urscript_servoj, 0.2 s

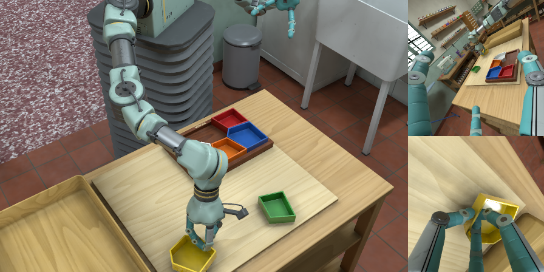R joints 73 56 -72 47 -141 93 -109, 557 -645 49, 10 -26 -96, -31 -93 21, 0, tips 0 -11 145, 5 4 146, -5 4 146. L joints 34 38 -12 119 -89 75 -153, 440 91 296, 11 -99 -7, -99 -10 -11, 142, tips 0 82 147, 71 -41 147, -71 -41 147. Torso joints 396. Base. Camera 858 -1210 1038, -34 64 -69, 88 47 0
servoj([1.2792, 0.9767, -1.2642, 0.8139, -2.4562, 1.6193, -1.8996]) # right
rq_move(255) # right
set_thumb([0.000, -0.011, 0.145]) # right
set_index([0.005, 0.004, 0.146]) # right
set_middle([-0.005, 0.004, 0.146]) # right
servoj([0.5863, 0.6575, -0.2115, 2.0700, -1.5466, 1.3038, -2.6708]) # left
rq_move(0) # left
set_thumb([0.000, 0.082, 0.147]) # left
set_index([0.071, -0.041, 0.147]) # left
set_middle([-0.071, -0.041, 0.147]) # left
set_torso([0.396])
set_base([0.000, 0.000, 0.0000])

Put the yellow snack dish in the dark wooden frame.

servoj([1.3862, 1.0130, -1.3171, 0.9125, -2.5160, 1.7779, -1.8364]) # right
rq_move(201) # right
set_thumb([0.000, 0.013, 0.129]) # right
set_index([-0.025, -0.015, 0.117]) # right
set_middle([0.024, -0.013, 0.118]) # right
servoj([0.5851, 0.6583, -0.2103, 2.0705, -1.5456, 1.3040, -2.6717]) # left
set_base([0.000, 0.000, -0.0001])
